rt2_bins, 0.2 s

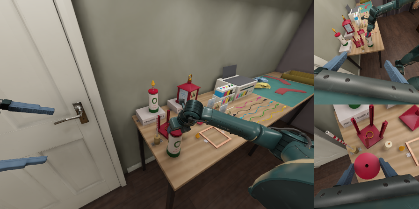R 485 -272 189, 47 -2 -88, -2 -100 1, 71. L 384 150 413, 24 -81 -54, -91 1 -42, 110. Base. Camera 113 -31 615, 79 -29 -54, -35 -94 0

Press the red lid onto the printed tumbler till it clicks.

0 129 128 125 128 128 128 102 128 128 128 128 128 128 0 128 128 128
